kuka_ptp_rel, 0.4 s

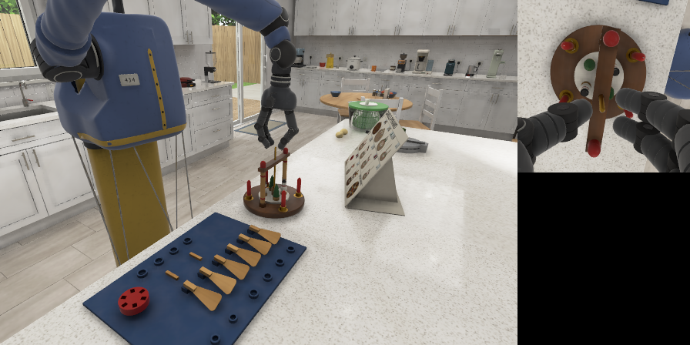R joints 119 3 -115 97 -66 29 -12, 701 145 226, -4 -4 -100, -97 -26 5, 21, tips 0 -23 177, 15 21 178, -15 21 178. Torso joints 777. Base. Camera 1274 -555 530, -62 67 -42, 73 68 0

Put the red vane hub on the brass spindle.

PTP_REL {A1 0.68, A2 7.13, A3 -3.34, A4 4.77, A5 1.21, A6 -2.15, A7 -3.43}
GRIP(68.6)
SET_thumb({thumb_x 0.0, thumb_y -15.7, thumb_z 0.1})
SET_index({index_x 0.0, index_y 15.3, index_z 0.0})
SET_middle({middle_x 0.0, middle_y 14.4, middle_z -0.1})
SET_torso({t1 0.9})
